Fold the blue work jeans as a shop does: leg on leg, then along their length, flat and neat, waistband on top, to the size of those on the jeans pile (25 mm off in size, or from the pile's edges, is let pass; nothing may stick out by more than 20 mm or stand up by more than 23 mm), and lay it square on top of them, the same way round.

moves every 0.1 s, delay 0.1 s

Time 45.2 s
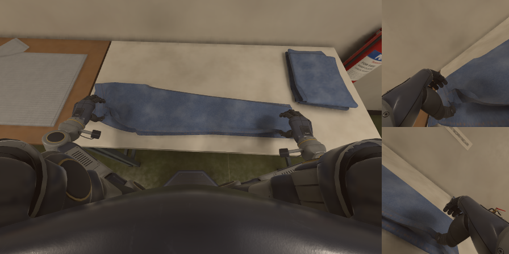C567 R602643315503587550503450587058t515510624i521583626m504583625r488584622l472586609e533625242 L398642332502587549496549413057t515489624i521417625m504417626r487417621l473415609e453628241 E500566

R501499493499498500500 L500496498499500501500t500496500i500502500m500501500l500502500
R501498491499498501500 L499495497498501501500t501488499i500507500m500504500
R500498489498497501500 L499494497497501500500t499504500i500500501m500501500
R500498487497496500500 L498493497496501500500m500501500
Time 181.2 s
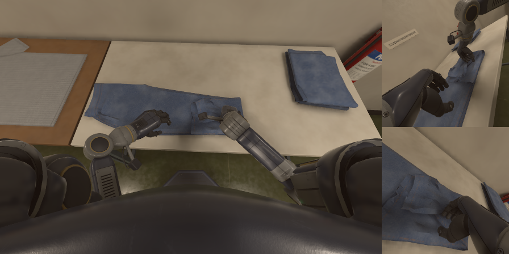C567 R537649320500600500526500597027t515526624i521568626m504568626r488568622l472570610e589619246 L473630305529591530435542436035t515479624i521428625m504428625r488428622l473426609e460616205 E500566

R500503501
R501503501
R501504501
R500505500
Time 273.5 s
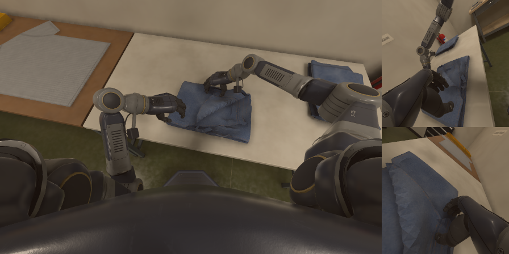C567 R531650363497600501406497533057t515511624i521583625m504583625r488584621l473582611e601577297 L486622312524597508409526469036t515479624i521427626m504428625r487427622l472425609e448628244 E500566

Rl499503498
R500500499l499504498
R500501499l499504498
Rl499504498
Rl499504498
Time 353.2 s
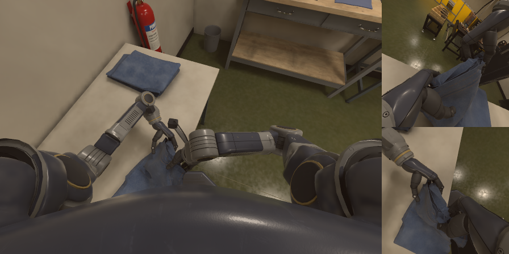C567 R483637269436564458538575555006t520533625i521556627m506553627r487548622l472549610e577612285 L469655286481540410407464504061t515490624i521415625m504414625r488415622l473415609e419618267 E500566

L495493500503494508500t500489499i500506500r500505500l500504500e486494498
L494492499504494508500t501477496i500512499m500506499r500505500l500504500e483491498
L493492499504494508500t500495500i500503500m500502500r500505500l500504500e482490497
L492492499504494508500t500508501i500496500m500499500r500498500l500498500e482490498
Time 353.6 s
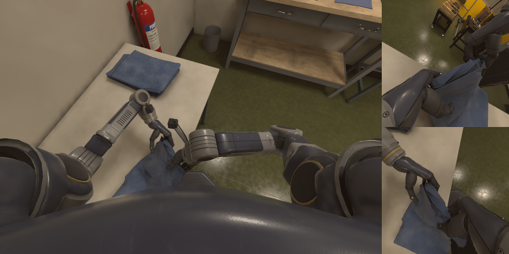C567 R483637269436564458538575555006t520533625i521556627m506553627r487548622l472549610e577612285 L467652286484542411412453493042t515479624i521423625m504420625r488421622l473420609e413616265 E500566

R501499499 L493491498504494508500m500497501e482488499
L494490498503494508500i500494500e481487500
L494491498503494508500e482486501
L495491498504494508500e482485501
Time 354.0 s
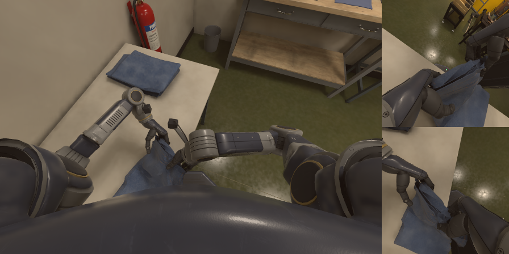C567 R483637269436564458538575555006t520533625i521556627m506553627r487548622l472549610e577612285 L464648286487546412419443483052t515486625i521418625m504419625r488420622l473418609e405610264 E500566

L496490498504494508500e482483502
L496491497504494507500i500501500e482481503
L496491497504494507500i500502500m500501500e484482503
L497490497503494508500e488487501
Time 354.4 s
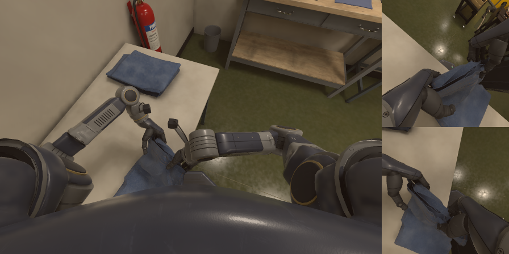C567 R483637269435564458538575555006t520533625i521556627m506553627r487548622l472549610e577612285 L461644285490550414430435471054t515487625i521417625m504419626r488419622l473418609e395601265 E500566

L497490497503494508500i500503500
L497491496504494508500m500501499
L498491496504494508500i500503500
L498490496504495507500
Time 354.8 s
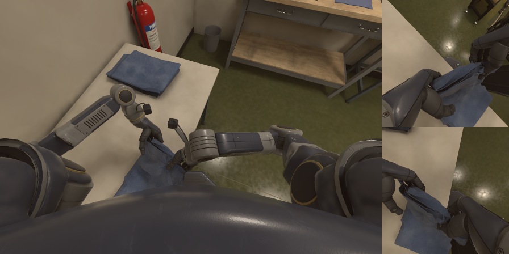C567 R483637269436564458538575555006t520533625i521556627m506553627r487548622l472549610e577612285 L460641284491553416440429462053t515487625i521419625m504419626r488419622l473418609e393598264 E500566

L498490496503495507500
L498490496503494508500i500502500
L499490496504494508500e492486505
L500490495504494508500e489480508
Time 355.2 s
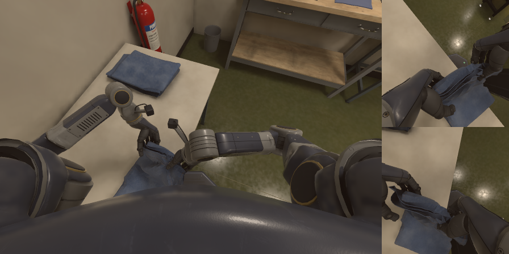C567 R483637269436564458538575555006t520533625i521556627m506553627r487548622l472549610e577612285 L459637283492556418452425454052t515487625i521419625m504420625r488419622l473418609e391596263 E500566

L500491495503495507500e493485507
L500495496502497504500i500502500e497493504
L501498498e499498502
Lm500500501
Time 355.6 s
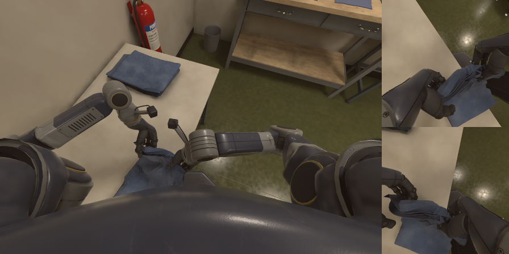C567 R483637269436564458538575555006t520533625i521556627m506553627r487548622l472549610e577612285 L459634282492560420463424447052t515487625i521420626m504420625r488419622l473418609e387590266 E500566

hold
hold
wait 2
L502502501498503496500t500508500i500493500m500492500r500491500l500494500
L503504504496506491500t500511500i500488500m500488500r500488500l499489498
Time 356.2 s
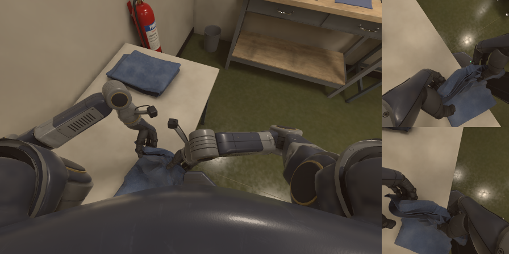C567 R483637269436564458538575555006t520533625i521556627m506553627r487548622l472549610e577612285 L459634282492559420462424447052t515487625i521420626m504420626r488419622l473417609e388590266 E500566

L504505505495507489500i500486499
L504506504495507489500i500491499
L504506504495508489500i500495499l500498500
L504506504495508489500
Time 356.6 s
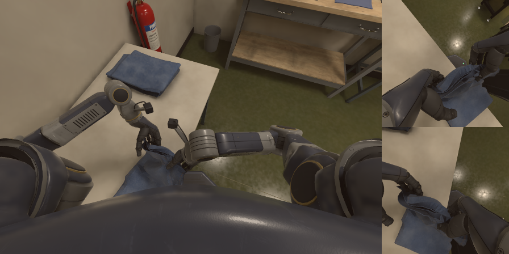C567 R483637269436564458538575555006t520533625i521556627m506553627r487548622l472549610e577612285 L460636284493555417447427457075t515497625i521405625m504408626r488408622l472407607e389593266 E500566

L505507504495507490500i500501500
L505507504495507490500
L505508504496507490500i500503501m500501500
L506509504496506490500i500503501
